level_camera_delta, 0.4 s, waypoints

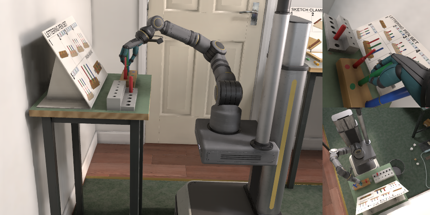R -132 387 1492, -20 97 -13, -79 -24 -56, 7, tips 12 29 104, 18 50 105, 3 47 105. Base. Camera 472, 1 37 93, 100 -4 0

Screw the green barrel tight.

R501508498499617501493t502511497i499492497m500496498
